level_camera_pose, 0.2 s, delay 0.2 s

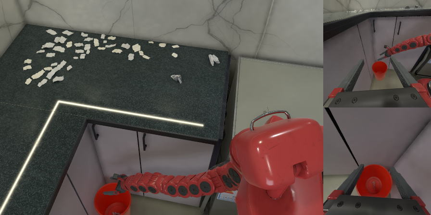R -278 1596 724, -71 67 23, 31 0 95, 80. L -298 1272 371, 0 37 93, 100 -4 2, 80. Camera 2036, 0 79 62, 100 0 0
R431899431429567523531500595080 L425818343500537593600496502080

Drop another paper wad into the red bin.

R431896431429567523531500595080 L425816343500537593600496502080
